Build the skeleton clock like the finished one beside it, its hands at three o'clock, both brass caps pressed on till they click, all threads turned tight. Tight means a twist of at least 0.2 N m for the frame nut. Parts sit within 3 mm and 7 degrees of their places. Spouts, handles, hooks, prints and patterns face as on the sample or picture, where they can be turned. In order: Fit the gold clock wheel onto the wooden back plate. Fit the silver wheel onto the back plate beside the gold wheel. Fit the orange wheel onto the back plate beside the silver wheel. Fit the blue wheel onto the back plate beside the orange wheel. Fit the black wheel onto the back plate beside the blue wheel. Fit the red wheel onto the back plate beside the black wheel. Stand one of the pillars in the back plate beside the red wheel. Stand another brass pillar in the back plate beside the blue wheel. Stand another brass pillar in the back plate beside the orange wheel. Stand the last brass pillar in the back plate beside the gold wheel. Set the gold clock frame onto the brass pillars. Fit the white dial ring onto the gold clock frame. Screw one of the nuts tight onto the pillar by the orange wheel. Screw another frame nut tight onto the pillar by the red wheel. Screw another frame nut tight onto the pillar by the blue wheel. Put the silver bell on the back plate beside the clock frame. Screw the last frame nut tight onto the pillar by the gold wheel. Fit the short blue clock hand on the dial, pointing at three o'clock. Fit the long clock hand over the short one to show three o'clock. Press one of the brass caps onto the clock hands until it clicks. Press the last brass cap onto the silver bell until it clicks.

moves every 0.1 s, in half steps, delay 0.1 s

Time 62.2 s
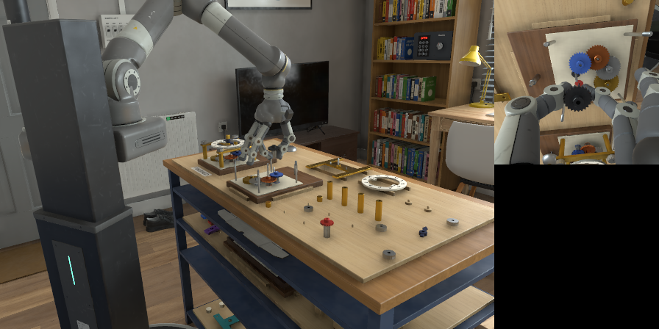C517 R518582549498600497407496462009t500482674i530595676m500515676r470595677e444458581

R498520501490502499500
R498526504489502497500
R499524503489502497500
R498522501489502497500
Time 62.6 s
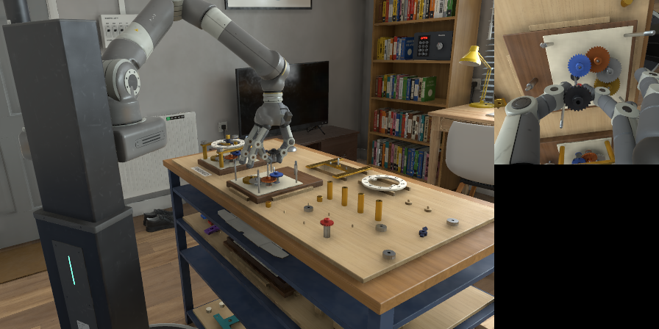C517 R518586549498600491407495463009t500482675i530595676m500515676r470595677e443462586

R498518501490502499500
R500510500494502499500
hold
hold
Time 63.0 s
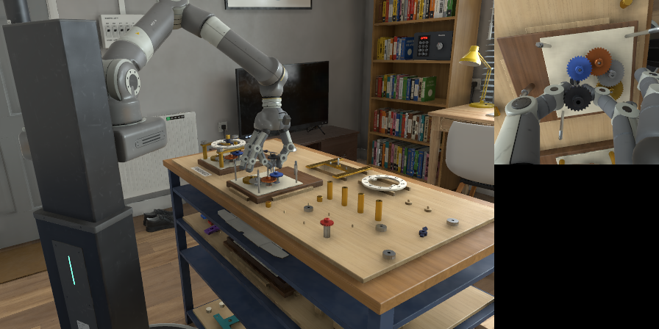C517 R518590549499599484406494465009t500482675i530595676m500515676r470595677e441468590

hold
hold
R498502501m500482491
R498504501
R498506501
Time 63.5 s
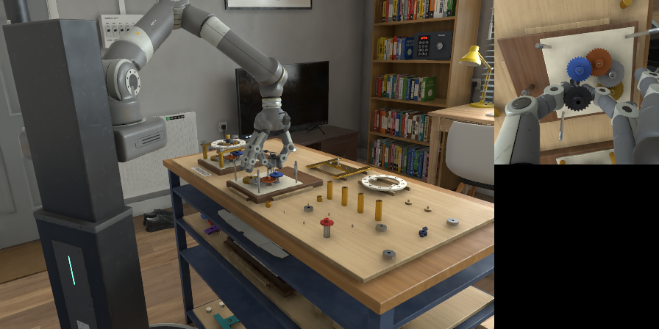C517 R517590549499599485406494465009t500482675i530595676m500515676r470595677e441468590

R500506500
R500508500
R500506500
R500504500
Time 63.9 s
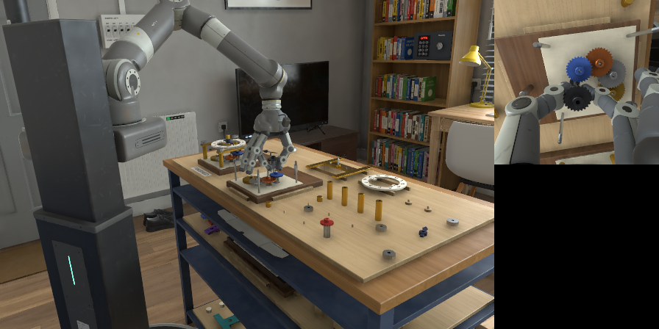C517 R517592549499599484406494465009t500482675i530595676m500515676r470595677e441469591

hold
hold
hold
R500500500
R500506500
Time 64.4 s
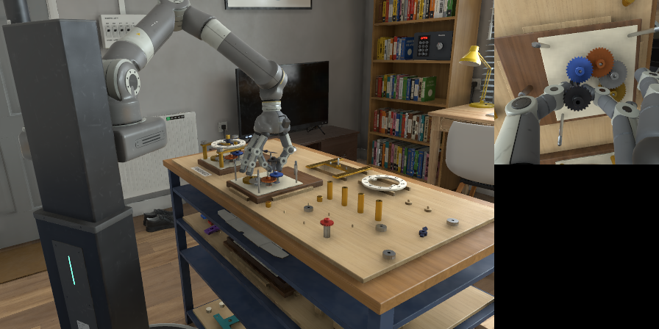C517 R517592549499599485406494465009t500482675i530595676m500515676r470595677e442469591

R500510500
R500510500
R500510500
R500512500
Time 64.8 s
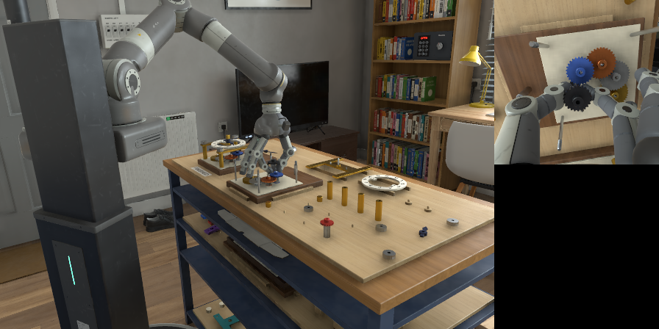C517 R517594549499599484406494465009t500482675i530595676m500515676r470595677e442470591

R500508500
R500504500
hold
hold
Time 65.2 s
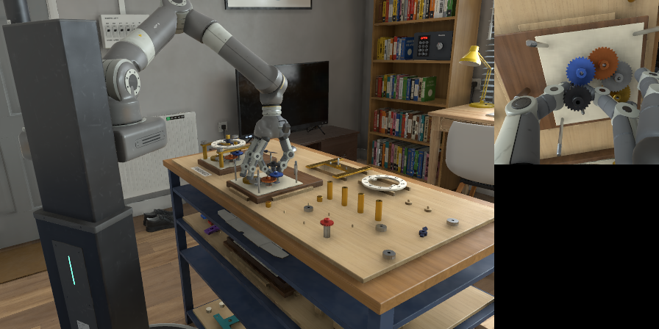C517 R517596549499599485406494465009t500482675i530595676m500515676r470595677e443471591

hold
R500500500t500505498m500490496
R500502500t500499500m500499500
R500504500t500498500m500501500
Rt500497500m500503500
Rt500497500m500503500
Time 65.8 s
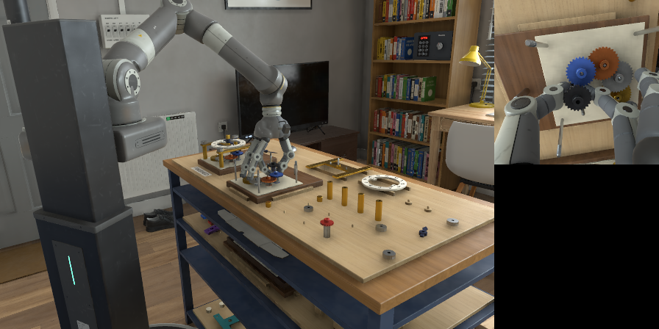C517 R517597549499599485406494465012t500480675i530595676m500516677r470595677e443472592

Rt500491500i500508496m500509500r500509496
Rt500484500i500517491m500514501r500517491
Rt500482500i500519489m500513501r500518489
Rt500485500i500516489m500511501r500514491
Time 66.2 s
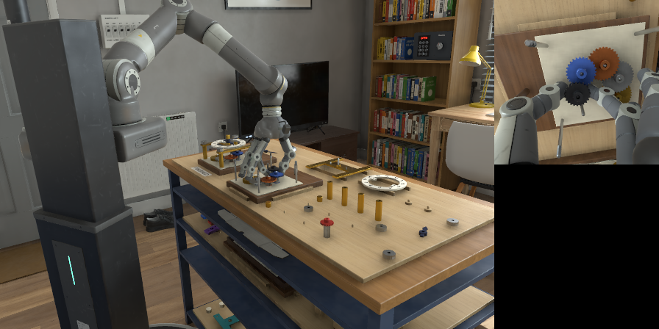C517 R517597549499599485406494465028t500473675i530602673m500524677r470602673e443472592

Rt500496501i500512491m500505501r500512491
Rt500502500i500511491r500511491
Rr500508493
Rt500502500i500505496m500501500r500506495
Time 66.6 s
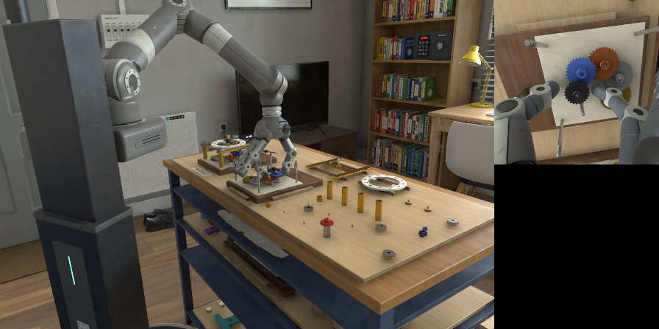C517 R517597549499599485406494465048t500462676i530621660m500534678r470620661e443472592

hold
R500496500
R499484498
R499468498
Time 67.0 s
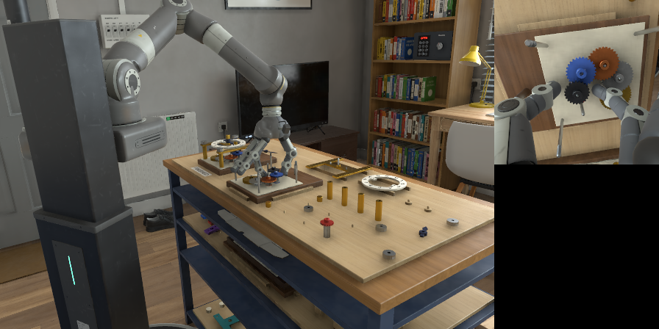C517 R517596549499599485406494465048t500463676i530625657m500535678r470625657e443471592

R501446494
R504428488
R513428457501500502500
R522442421504500502500
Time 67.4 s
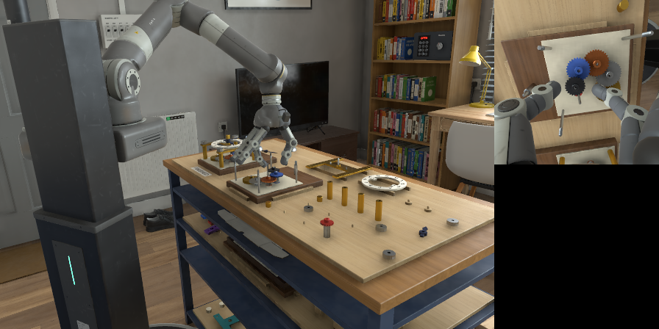C517 R518585548500599485406494465048t500463676i530625657m500535678r470625657e439465589

R530474397506500501500
R531502387506498501500
R532512384504498502500
R532512384504500502500
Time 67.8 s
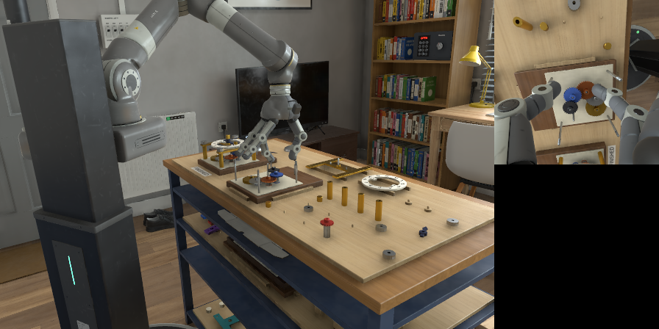C517 R523578527499599488407495464048t500463676i530625657m500535678r470625657e451458578

R533512381504500500500
R532512384504500500500
R532512384504500500500
R532512384504498500500
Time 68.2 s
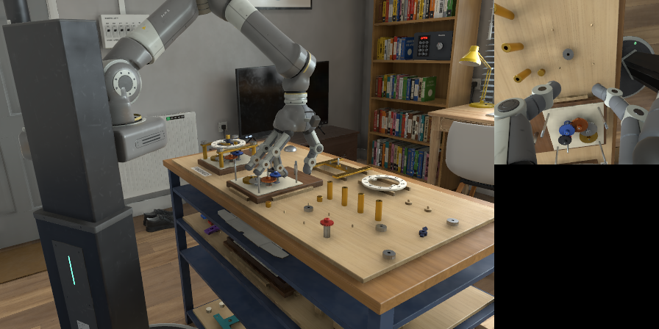C517 R530581501497600492407494464048t500463676i530625657m500535678r470625657e470460563

R532512384504498500500
R530512388504500500500
R527512399504500500500
R524512413504500500500
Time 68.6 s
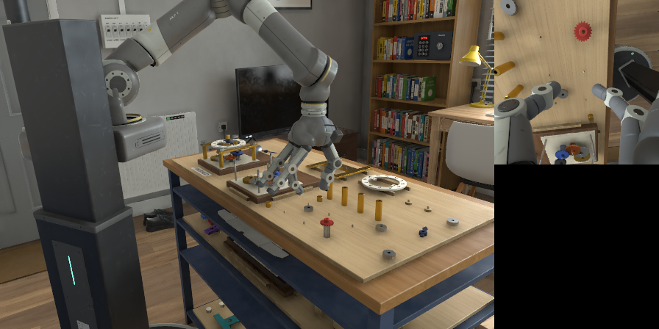C517 R538585473496600496407495463048t500463676i530625657m500535678r470625657e488466539

R520516429
R513522449502500499500
R507520472
R501518490
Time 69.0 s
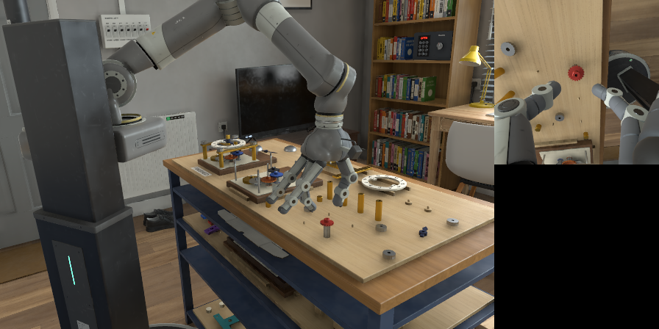C517 R542589459496600499408496462048t500463676i530625657m500535678r470625657e494471529

R502510499
hold
R500500500
hold
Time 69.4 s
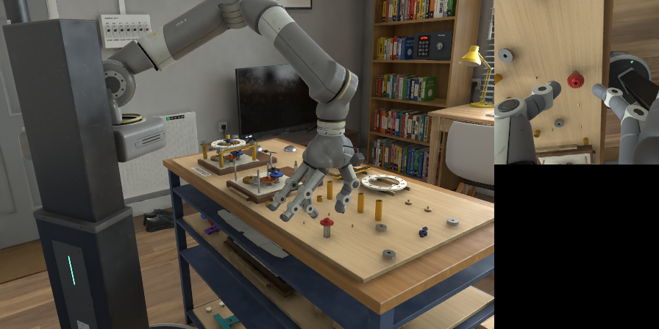C517 R542591459496600499407496462048t500463676i530625657m500535678r470625657e494472529

Rt500504500m500495500
R500510500t500505500
R500522500m500495500
R500532500t500505500m500495500
R500532500t500504500m500495500
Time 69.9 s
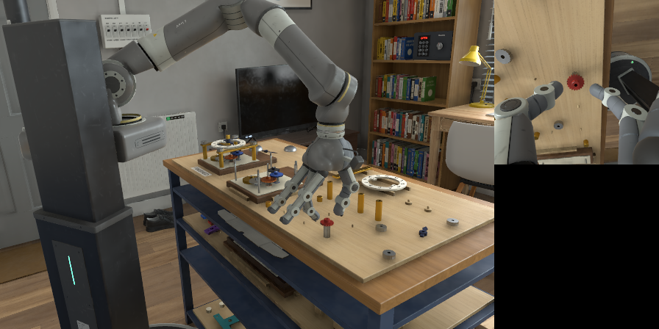C517 R542594459496600499407496462039t500468676i530625657m500530678r470625657e496474528

R500524500t500504500m500495500
R500514500t500504500m500495500
Rt500504500m500495500
R498500501t500504500m500495500
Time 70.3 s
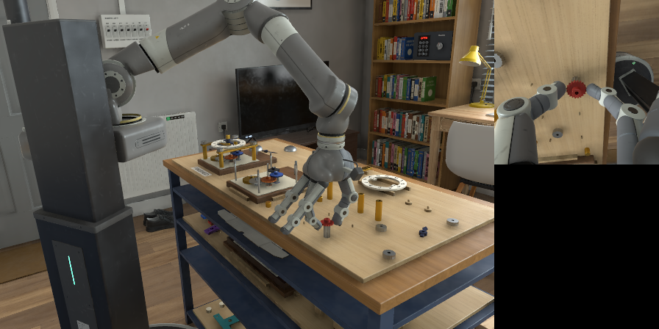C517 R542598459496600499407496462030t500472676i530625657m500525678r470625657e497476528

Rt500502500m500496499
R500500500t500507498i500497503m500488496r500497503
Rt500512496i500493506m500480492r500493506
Rt500514495i500491508m500479491r500491508
